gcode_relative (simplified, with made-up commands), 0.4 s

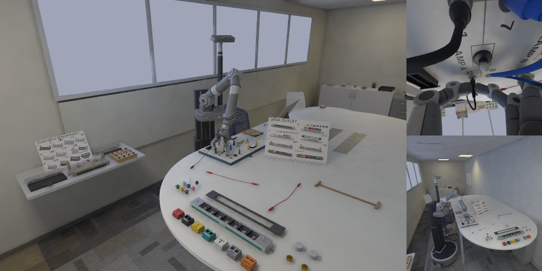R 658 -60 49, 39 -47 -79, 87 47 15, 4, tips 0 -16 159, 30 95 176, 0 11 162, -30 95 176. Base. Camera 2302 -458 798, -92 17 -35, 19 98 -2

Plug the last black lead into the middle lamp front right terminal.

G91 G1 X0.1 Y-0.2 Z-3.0 A0.0 B0.0 C0.0 S0.0
